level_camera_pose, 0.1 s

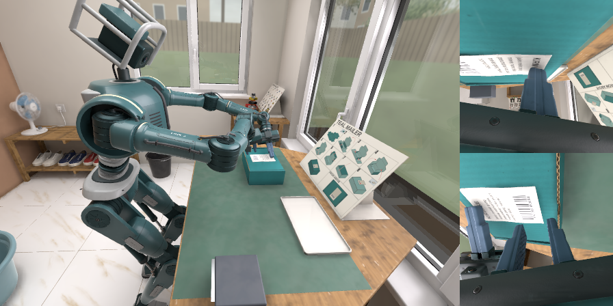R 116 428 896, 23 85 48, -94 31 -11, 28. L 223 458 916, 17 66 -73, 98 -22 3, 0. Base. Camera 1329, 1 44 90, 100 -3 0
R529607474523585548406531489028 L556614479517566427598478503000 B500500500

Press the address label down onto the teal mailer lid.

R530605475527585546418545465028 L554609482517567428598478503040
